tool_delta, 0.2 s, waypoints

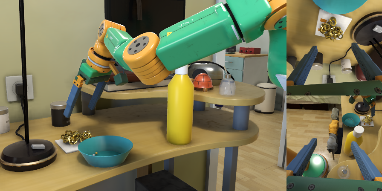R 236 14 787, -59 63 -50, -59 10 80, 80. L -168 203 751, -41 87 26, -54 0 -84, 80. Camera 313, 0 22 98, 100 -1 0

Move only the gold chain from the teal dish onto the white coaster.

R500500500500500500500 L503500492500501500500
